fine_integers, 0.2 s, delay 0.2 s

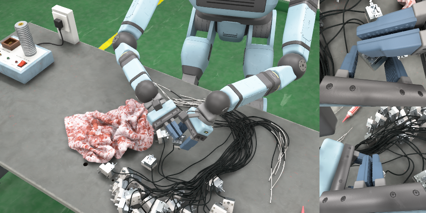R 816 -70 129, 55 71 -44, 72 -67 -19, 5. L 796 -58 87, 38 -57 -73, -81 -59 4, 53. Camera 1585 116 1041, -68 -21 -70, -26 97 -4
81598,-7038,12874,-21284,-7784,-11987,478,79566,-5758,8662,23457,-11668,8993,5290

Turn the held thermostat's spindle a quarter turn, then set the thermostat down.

81671,-7020,12866,-21351,-7643,-12079,1974,79483,-5748,8680,23472,-11681,8947,4305
